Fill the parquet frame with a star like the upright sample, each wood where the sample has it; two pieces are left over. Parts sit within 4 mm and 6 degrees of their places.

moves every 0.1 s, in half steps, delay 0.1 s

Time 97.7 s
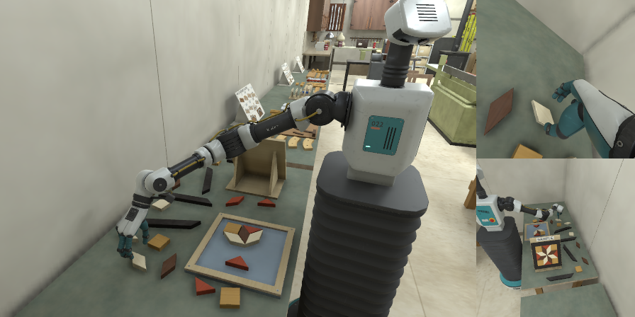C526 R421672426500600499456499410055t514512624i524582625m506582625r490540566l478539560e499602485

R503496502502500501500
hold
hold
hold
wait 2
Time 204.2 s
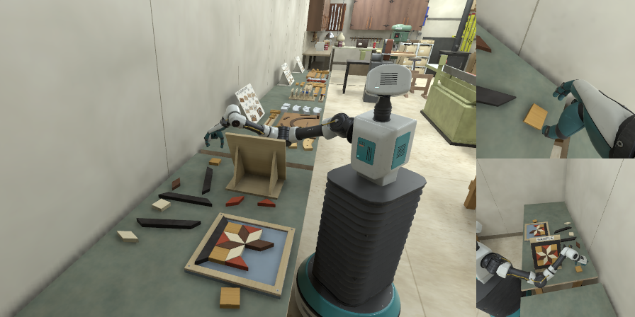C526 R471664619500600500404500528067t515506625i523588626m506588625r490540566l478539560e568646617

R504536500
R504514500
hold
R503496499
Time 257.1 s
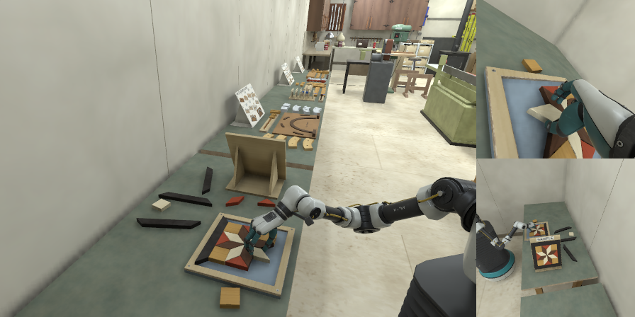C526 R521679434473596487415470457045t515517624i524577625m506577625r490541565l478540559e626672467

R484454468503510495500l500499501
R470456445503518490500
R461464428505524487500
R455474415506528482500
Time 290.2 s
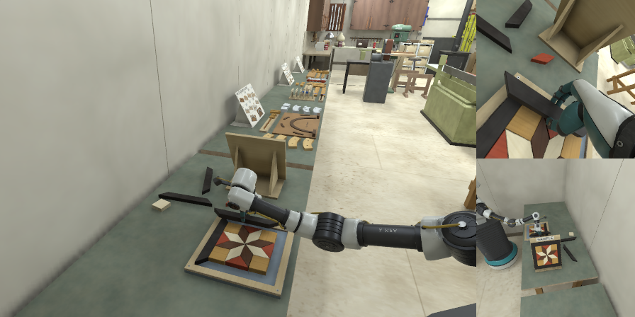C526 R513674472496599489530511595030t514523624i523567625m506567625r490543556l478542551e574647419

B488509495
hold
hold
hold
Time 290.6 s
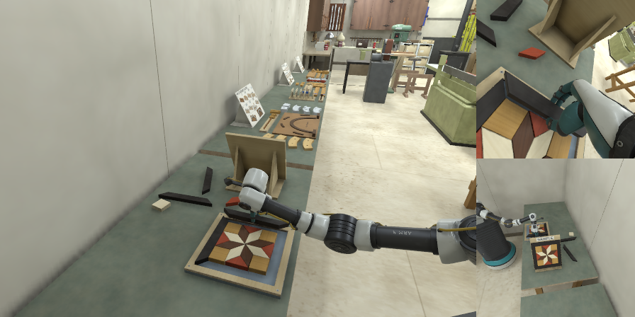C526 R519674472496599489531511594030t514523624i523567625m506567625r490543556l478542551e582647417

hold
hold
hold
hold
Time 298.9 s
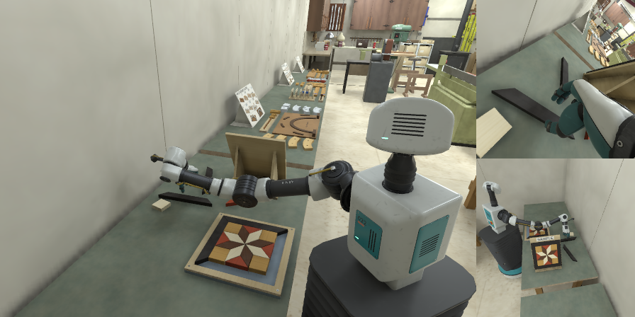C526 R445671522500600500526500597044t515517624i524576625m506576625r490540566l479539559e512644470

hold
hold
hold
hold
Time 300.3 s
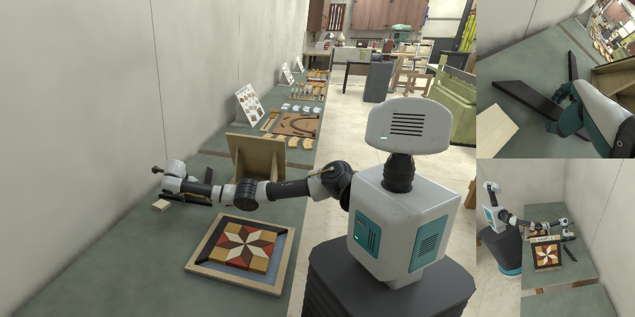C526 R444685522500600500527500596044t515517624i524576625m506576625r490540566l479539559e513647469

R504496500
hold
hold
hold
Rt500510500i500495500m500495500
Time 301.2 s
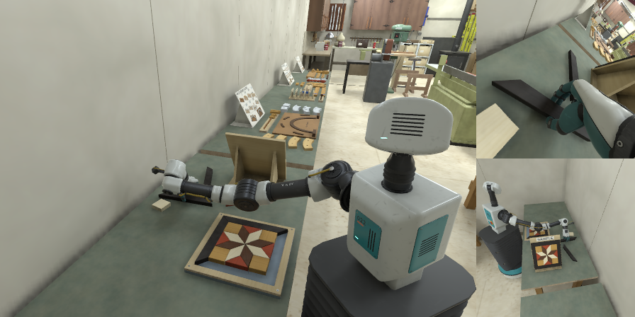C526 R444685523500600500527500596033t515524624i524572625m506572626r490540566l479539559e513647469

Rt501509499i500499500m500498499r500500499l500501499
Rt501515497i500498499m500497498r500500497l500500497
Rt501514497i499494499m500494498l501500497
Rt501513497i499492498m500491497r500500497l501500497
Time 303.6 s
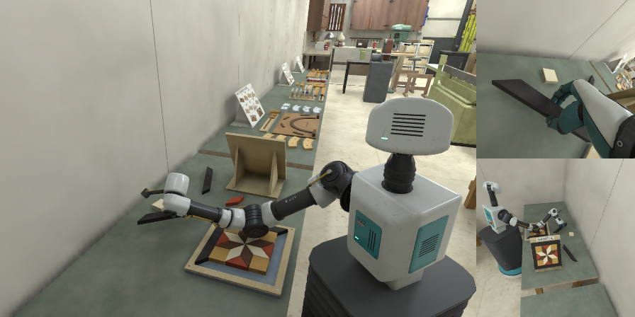C526 R439674477498600506466494594030t515525624i523570625m507570625r490542556l478542551e520665454

hold
hold
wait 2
Rt500514497i500493499m499493498 B496500503
B488499507
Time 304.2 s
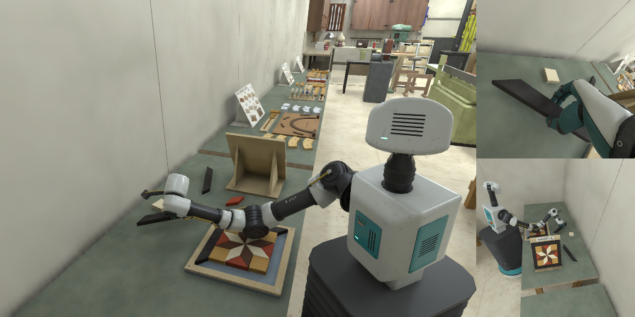C526 R439674476498600506465494593030t515525624i523570625m507570625r490542556l478542551e520665453

B478499512
B469499517
B461498522
B454497527
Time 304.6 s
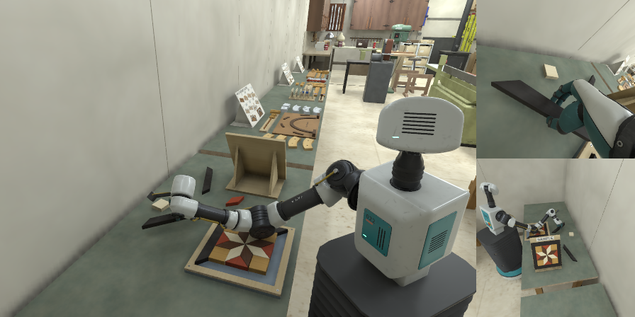C526 R445674474498600506461494592030t515525624i524570625m506570625r490542556l478542551e526666454

B448497531
B441496534
B436496536
B433496538
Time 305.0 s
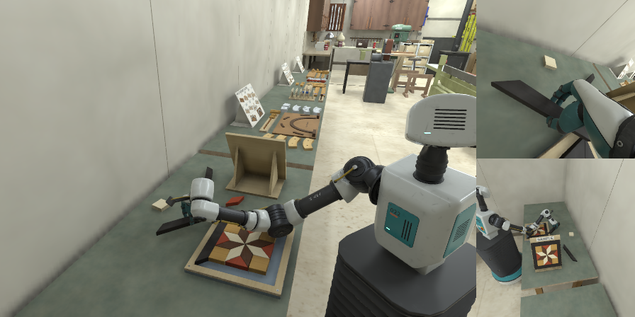C526 R460674468497600506453494588030t515525624i524570625m506570625r490542556l478542551e541665456

B430495541
B429494541
B427495542
B429495541
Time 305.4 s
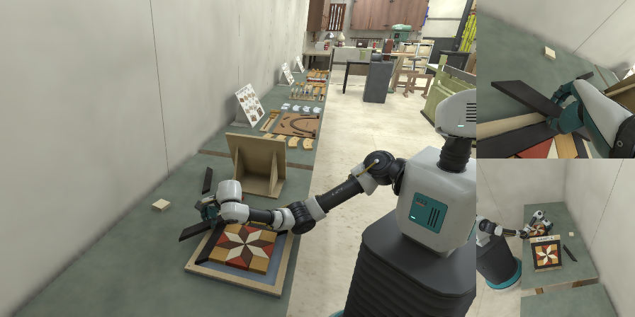C526 R480674463496600505443494582030t515525624i524570625m506570625r490542556l478542551e561665460

B432495540
B434495539
B438496536
B445497532
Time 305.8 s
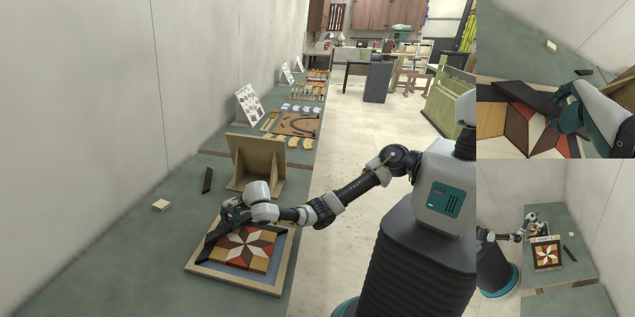C526 R497674460496600505434494575030t515525624i524570625m506570625r490542556l478542551e581665467

B450497529
B457497525
B464498520
B473499515
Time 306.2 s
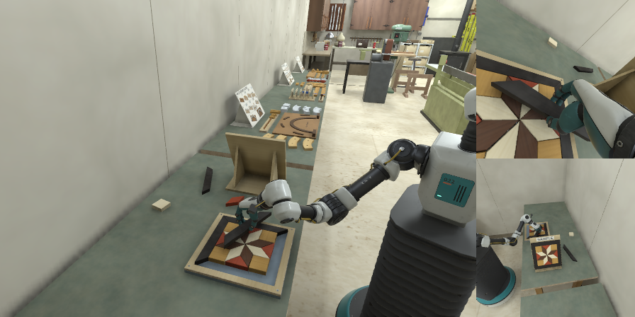C526 R513674460495600504428494569030t515525624i524570625m506570625r490542556l478542551e595665473

B483499510
B492500505
hold
hold
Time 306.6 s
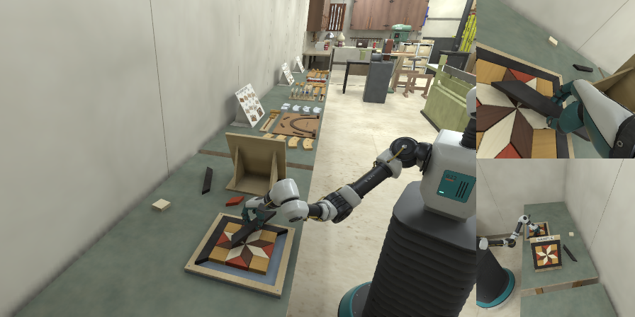C526 R518674460495600504426494567030t515525624i524570625m506570625r490542556l478542551e600665476

hold
hold
hold
hold
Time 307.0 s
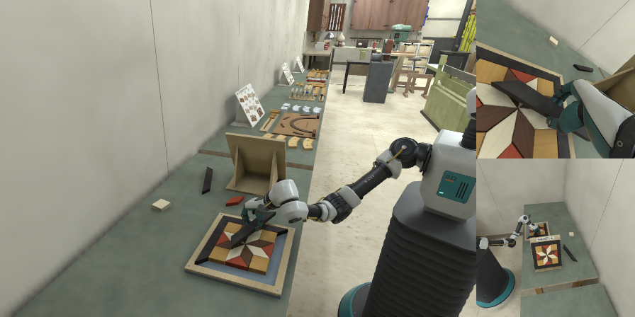C526 R517674460495600504426494567030t515525624i524570625m506570625r490542556l478542551e600665477

Rt502514496
hold
hold
hold
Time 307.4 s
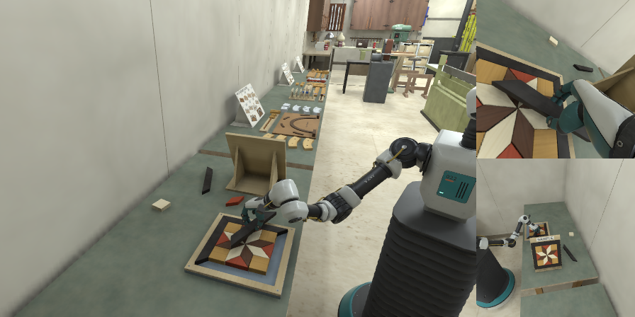C526 R517674460495600504426494567030t515525624i524570625m506570625r490542556l478542551e600665477

R509490493500496500500
R516486484502492501500
R530484469501486503500
R540486456501480503500
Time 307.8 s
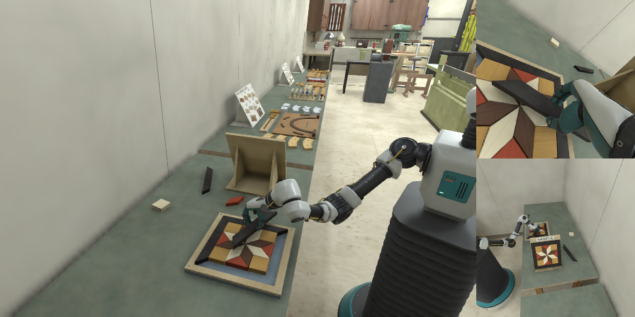C526 R519673458495600505424493564030t515525624i524570625m506570625r490542556l478542551e600666476

R553490441501474503500
R562496430503468502500
R568502424502466504500
R565504425501466503500
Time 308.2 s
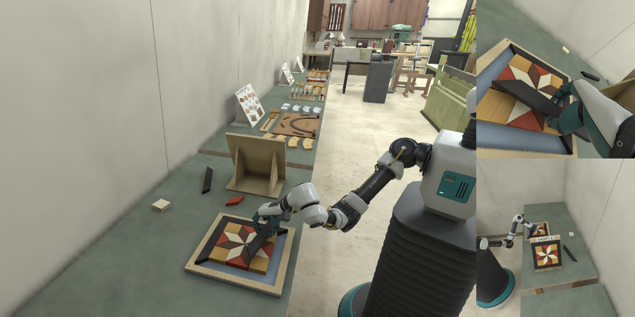C526 R529672446492600505413491549030t516525624i524570625m506570625r490542556l478542551e607671471

R555506437501470503500
R542504453501478503500
R527502474502488501500
R514498488500494500500
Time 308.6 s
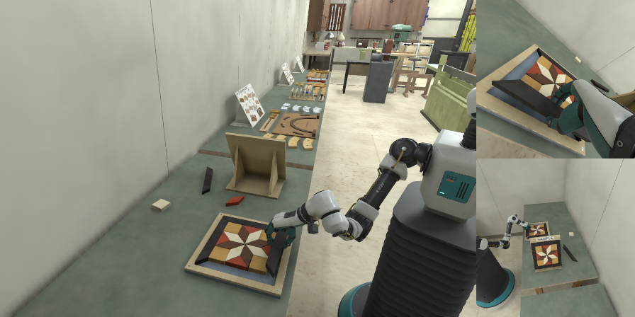C526 R538674435489599504406489533030t516525624i524570625m506570625r490542556l478542551e617677464

hold
hold
R502496501
hold
hold
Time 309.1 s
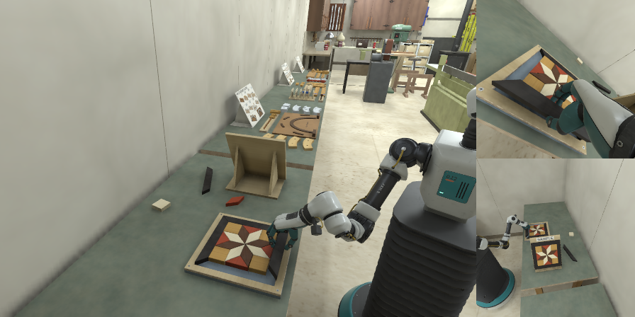C526 R540674434489599504405489531030t516525624i524570625m506570625r490542556l478542551e619677463

hold
hold
R500496500
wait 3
R506506501
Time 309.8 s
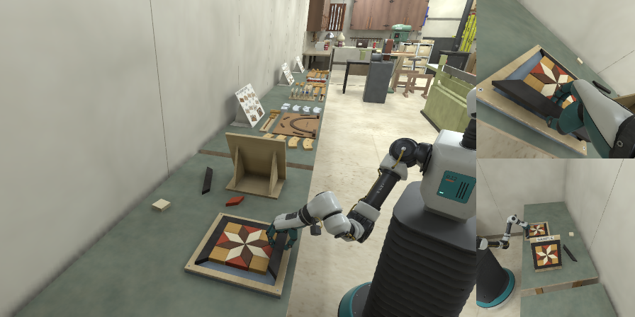C526 R539674434489599504405489531030t516525624i524570625m506570625r490542556l478542551e618677463

R508514502
R506520501
R502518501499498502500
R496512502
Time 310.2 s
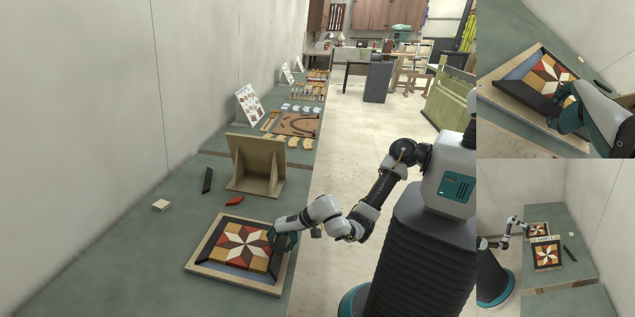C526 R540677434489599504405489531030t516525624i524570625m506570625r490542556l478542551e620679465

R494504503
R496500502501500505500
R503500499504500514500
R508502498504500516500t500514496i498493498m500494498
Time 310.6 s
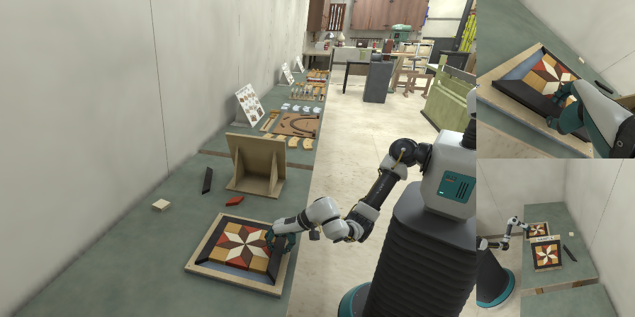C526 R539679434488599503405487530030t516525624i524570625m506570625r490542556l478542551e620679466

R507500500505500515500
hold
R504498500
hold
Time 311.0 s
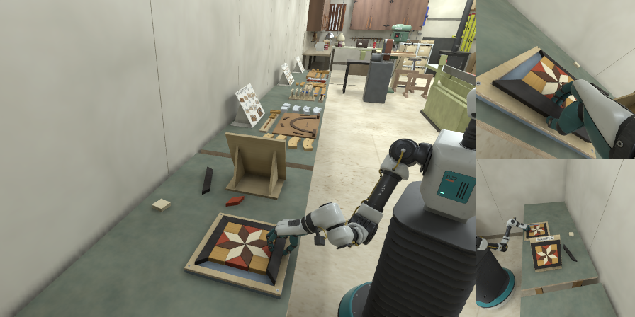C526 R539680434479598506407478529030t515525624i523570625m506570625r490542556l478542551e624682466

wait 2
Rt500507498i500496499m500497499
R502496501t500499500i500499500m500499500
Rt500498500i500502500m500502500
Rt500496500i500504500m500504500
R503496499t500494500i500506500m500506500r500499502l500499501
Ri500504500r500497503l500498505
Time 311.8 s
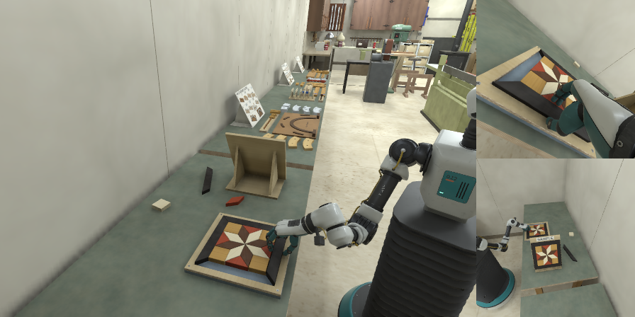C526 R539680434479598506407478529036t515522624i523573625m506573625r490542556l478541551e624682467

Rt500495501m500502500r500499506l501498505
Rr500499504l501498504
Rt500496501i501500500r500500503l501500504
Rr500500502
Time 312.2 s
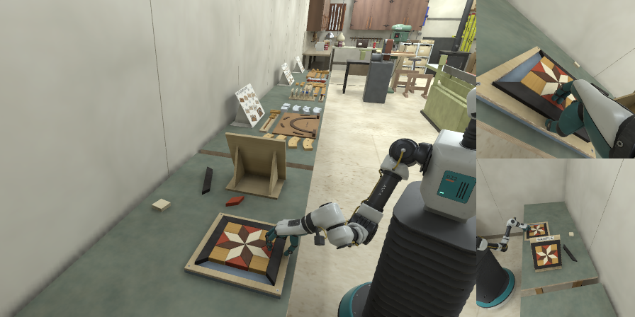C526 R539680434479598506407478529042t515519624i523576625m506577626r490540562l479539556e624682466

R503492499t500496500r500500502l500500503
R503480499t500496500r500500502
R498462503r500500502l500500501
R490444508503496499500t500501500r500500502
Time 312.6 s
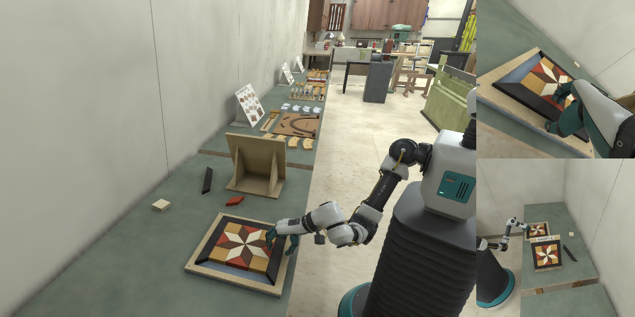C526 R539679434479598506407478529046t515516624i524576625m506577626r490540564l479539559e624682466

R471442518508488495500
R443450529512478491500t500502500
R424466539516472489500
R418480545519468488500
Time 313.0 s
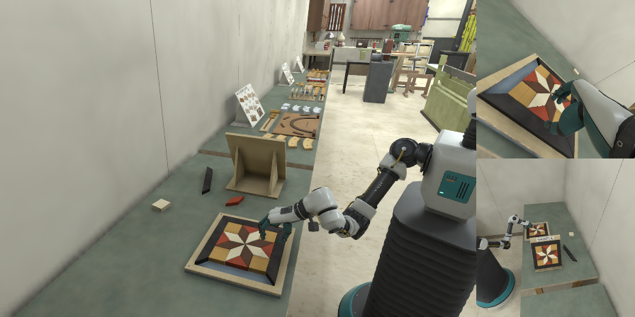C526 R531669438482598510404481519045t515517624i524576625m506577626r490540566l479539560e615676467

R419490543519468488500
R419496543519468491500
R420498541518468492500
R419502543520468493500
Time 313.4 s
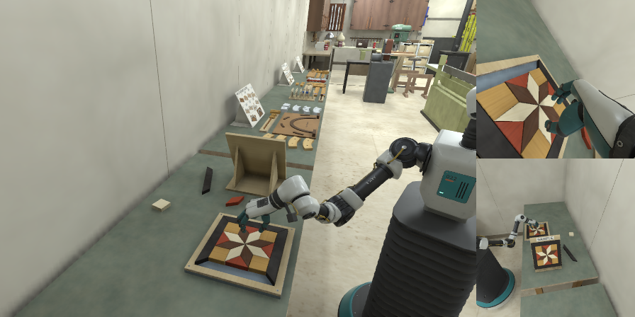C526 R514668447487597520401488495044t515517624i524576625m506577626r490540566l479539560e602667475

R419504543521468496500
R422506542521468496500
R422508542522468499500
R422510542522468499500
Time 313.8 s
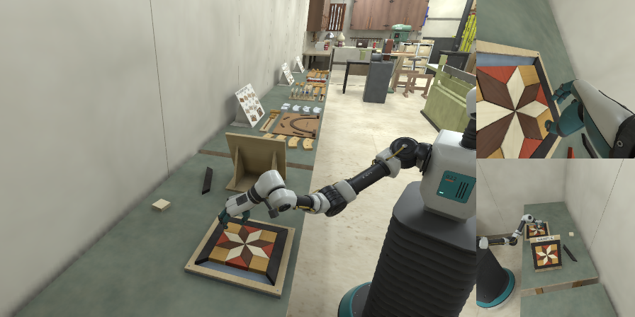C526 R498669456486594531404495473044t515517624i524576625m506577626r490540566l479539560e594659479

R428512539521470501500
R443508529515476502500
R464506518511484502500
R482502510505492503500
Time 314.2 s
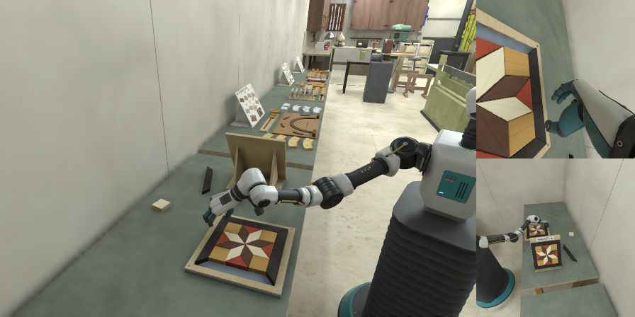C526 R484672463481590539410500455044t515517624i524576625m506577626r490540566l479539560e589649477

R495498504503496502500
hold
hold
hold
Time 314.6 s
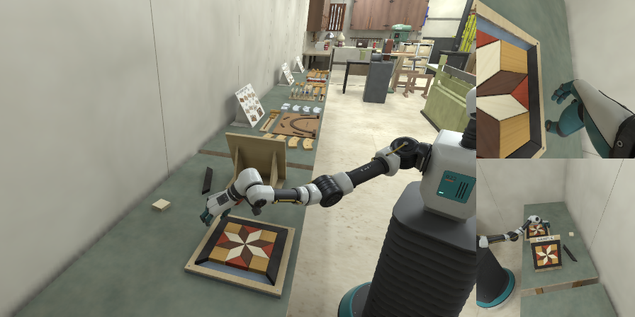C526 R482672464479589541412501453044t515517624i524576625m506577626r490540566l479539560e588646476

hold
R504496500
hold
R507496500
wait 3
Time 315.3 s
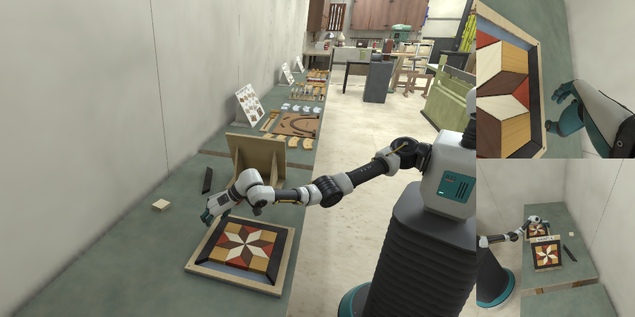C526 R483672464479589541412500453044t515517624i524576625m506577626r490540566l479539560e588647477

B500500499
B504499493
B512498481
B521497468
B529496456
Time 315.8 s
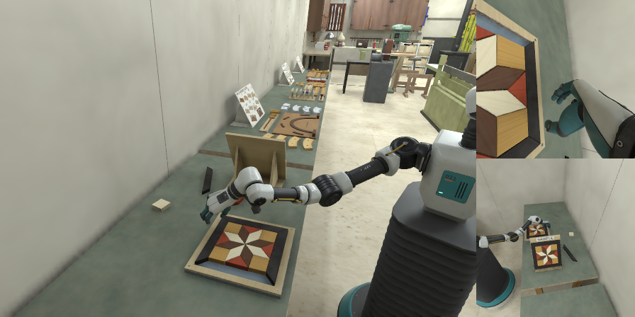C526 R482672467479589541411500454044t515517624i524576625m506577626r490540566l479539560e587647478

R499498497 B536495446
B541494437
B542493433
B544492431
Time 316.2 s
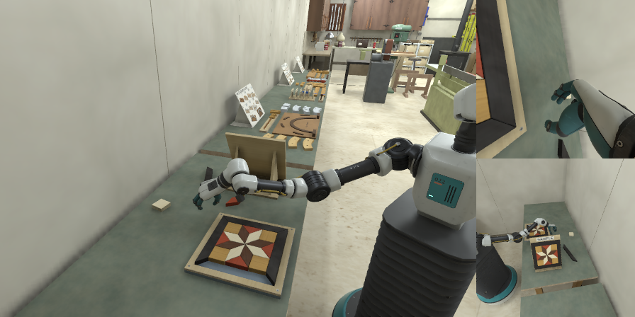C526 R471672493486589544405500469044t515517624i524576625m506577626r490540566l479539560e578646487

B543492433
B540493436
B535494444
B529496455
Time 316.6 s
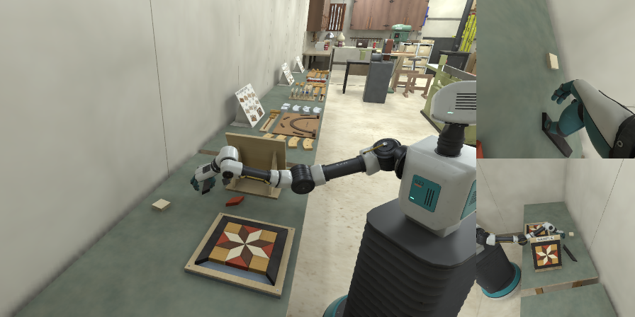C526 R465672528495589545401500489044t515517624i524576625m506577626r490540566l479539560e568647501

B522497466
B513498479
hold
hold
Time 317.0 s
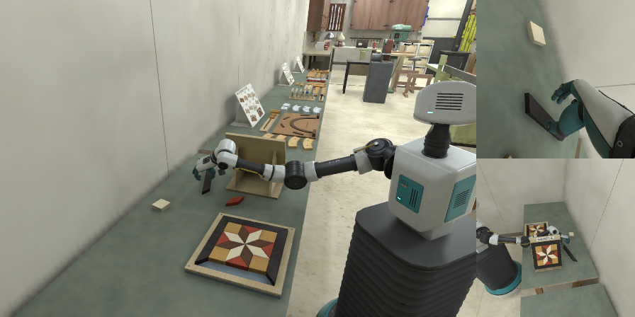C526 R465672545500589546400500499044t515517624i524576625m506577626r490540566l479539560e565647509

hold
hold
hold
hold
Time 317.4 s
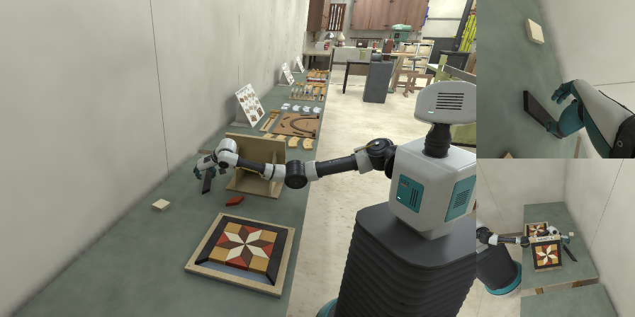C526 R465672547500589546400500499044t515517624i524576625m506577626r490540566l479539560e565647509

hold
hold
hold
hold
hold
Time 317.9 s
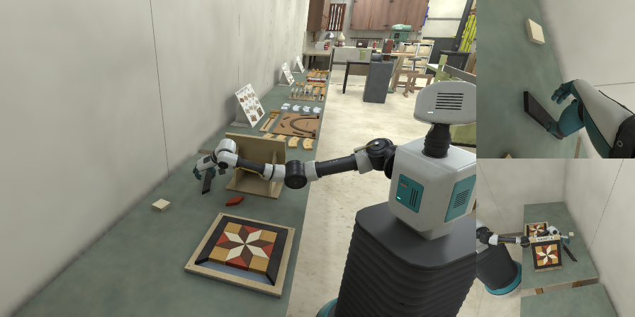C526 R465672547500589546400500499044t515517624i524576625m506577626r490540566l479539560e565647509

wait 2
R504526498
R506554497
R506568497
R504552498502500501500
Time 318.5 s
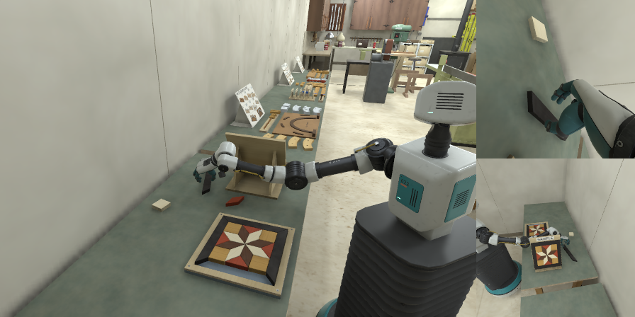C526 R465675546500589546400500499044t515517624i524576625m506577626r490540566l479539560e566649509

R504532498
R504514498
hold
hold
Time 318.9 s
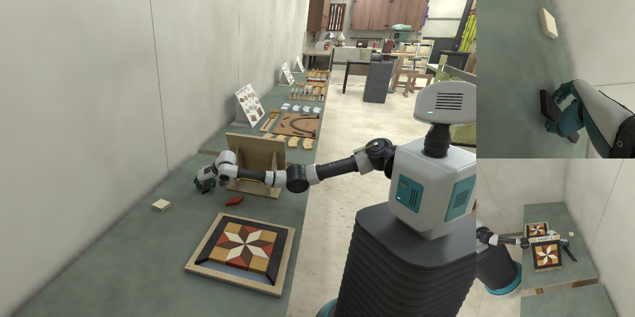C526 R465686546500589546400500500044t515517624i524576625m506577626r490540566l479539560e567651508

hold
Rt500510500i500495500m500495500
Ri500490500
Rt500505500i500495500m500495500
Rt500499500i500498500m500494500
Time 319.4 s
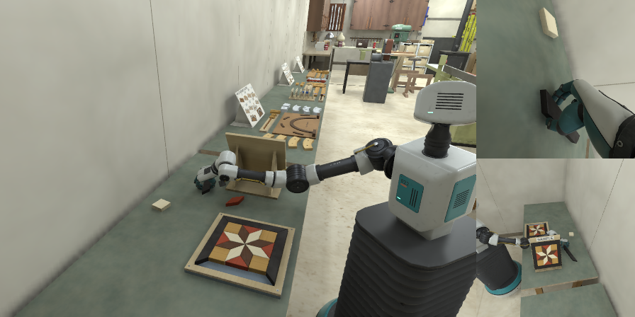C526 R465686546500589546400500500037t515522625i524574625m506574626r490540566l479539560e567651508

Rt500501500m500499500
Rt501508498i499496499m500498499r500500499l500500499
Rt501514497i499494499m500497498r500500497l500500497
Rt501516496i499492499m500494498l501500497
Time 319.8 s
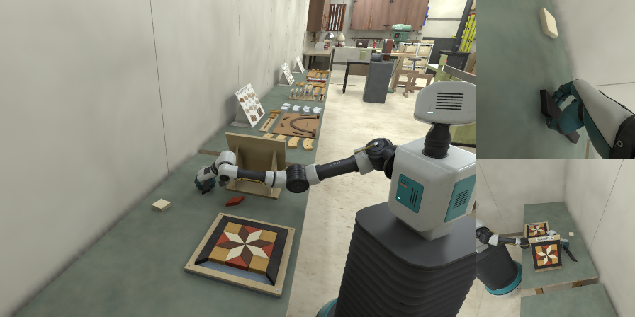C526 R465686546500589546400500500031t515524624i524570625m506571625r490540565l479539559e567651508

Rr500500497
Ri499492498m500493498r500500497l501501497
hold
Rt501512497i499493498m500495498r500500497l500500498
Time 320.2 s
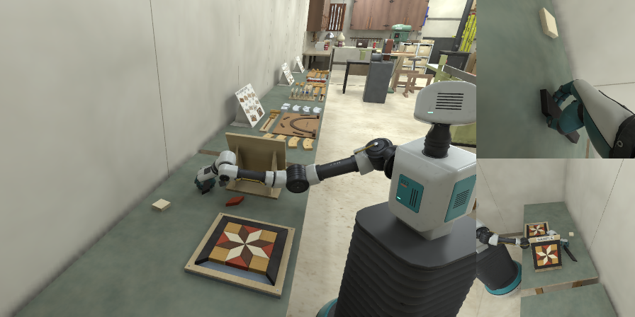C526 R465686546500589546400500500030t515525624i524570626m506570625r490540561l479540555e567651508

R505496496t501510498i500494499m500496499r500500497l500500498
R503496490l500500498
R504494481r500501498l500501498
R504496470
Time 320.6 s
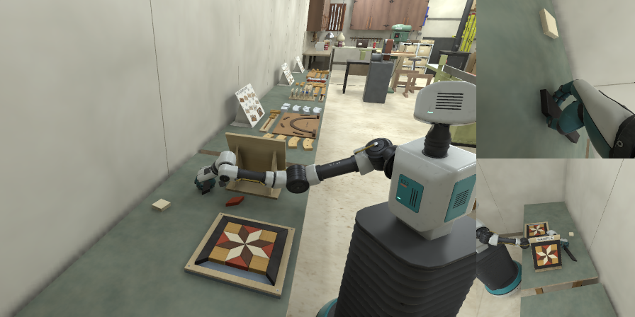C526 R465686545500589546400500500030t515525624i524570625m506570625r490540558l479540553e567652508

R504496458r499501499l500501499
R502496445r499501499l500501499
R502496434t501512497m500495498
R504496423t501513497i499493498m500494498r500501499
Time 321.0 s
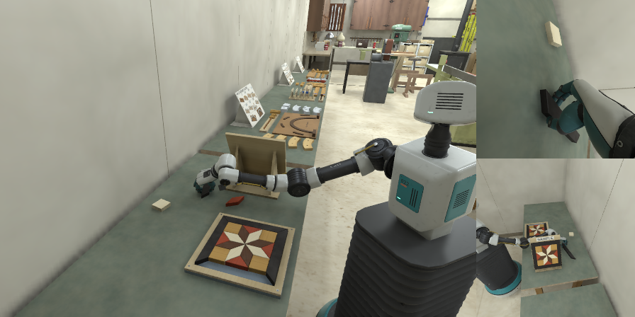C526 R465686537500589546400500500030t515525624i524570626m506570625r490541557l478541552e567654505

R503496416t502515497r500502499
R502496413i499492498
R502494413
R502496410m499494498
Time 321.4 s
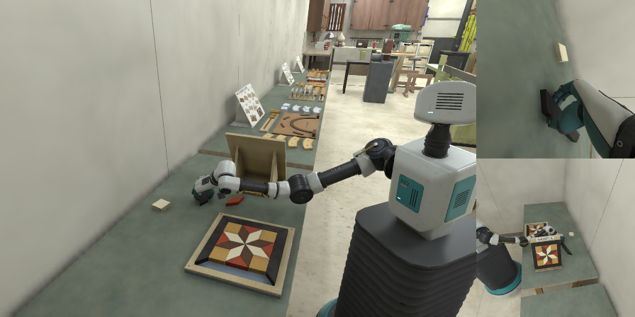C526 R465686521500589546400500500030t515525624i524570625m507570625r490543556l478542551e568657496

R501496415t501510498i499494499m499496499
R503496420
R503496432
R503496444
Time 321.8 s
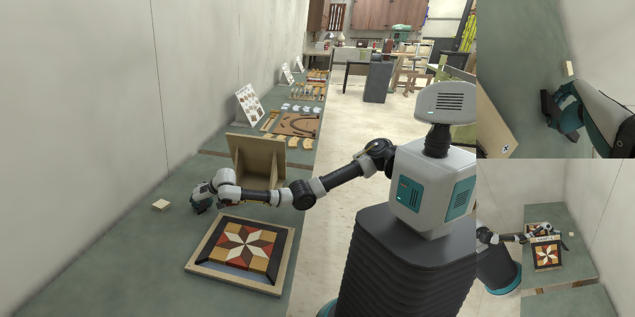C526 R465686504500589546400500500030t515525625i524570625m506570625r490543556l478542551e568657486

R503496460
R503496472
R503496483
R503496490
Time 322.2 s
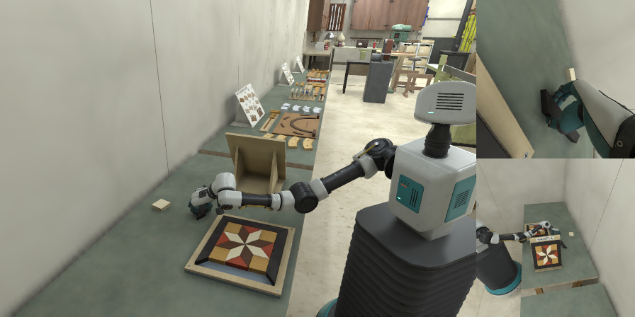C526 R465686497500589546400500500030t515525625i524570625m506570625r490543556l478542551e568657481

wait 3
Rt500505499i500497500m500498500
Rt500501500i500499500m500499500
Rt500498500i500502500m500502500
Rt500496500i500504500m500504500
Rt500492500i500507500m500507500r500499502l500499501
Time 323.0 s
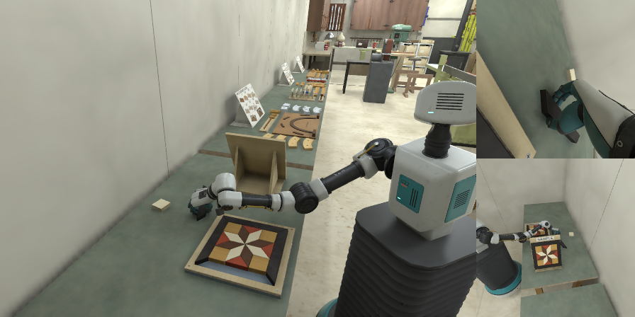C526 R466686496500589546400500500034t515523625i524571626m506572626r490543556l478542551e568657480

Ri500508500m500504500r500500504l500499504
Rt500497500r500499503l500499503
Ri500504500r500498506l501499505
Rl500500503
